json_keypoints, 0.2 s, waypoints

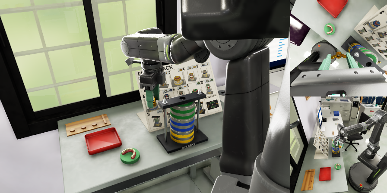R 295 399 263, 1 0 -100, 99 11 1, 49. Camera -347 26 684, 74 47 -48, 51 -86 -7
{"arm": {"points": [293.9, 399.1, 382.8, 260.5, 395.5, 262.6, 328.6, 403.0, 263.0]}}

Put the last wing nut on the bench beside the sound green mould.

{"arm": {"points": [262.6, 403.7, 350.5, 237.7, 402.6, 230.6, 287.3, 405.2, 230.5]}}
